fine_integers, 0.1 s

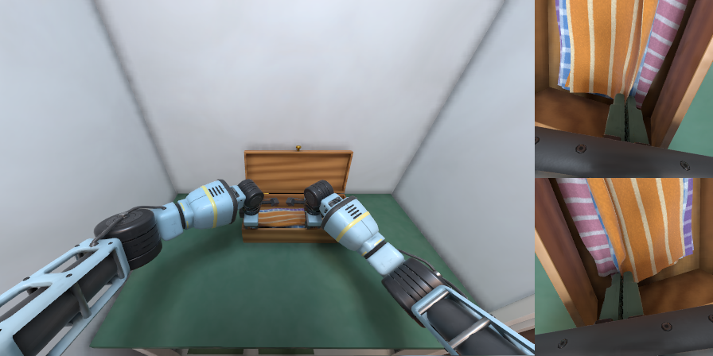R 565 -165 54, 18 0 -98, 98 -1 18, 2. L 564 55 56, 19 0 -98, -98 1 -19, 2. Base. Head 0 38. Camera 109 0 648, 79 0 -62, 0 -100 0
56518,-16544,5376,21338,21141,1908,206,56432,5475,5649,-21125,21306,-2028,209,0,0,0,-18,6632

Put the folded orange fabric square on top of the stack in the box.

56518,-16522,5379,21341,21151,1904,4206,56333,5476,5650,-21130,21313,-2020,4209,-2,3,0,-38,6629
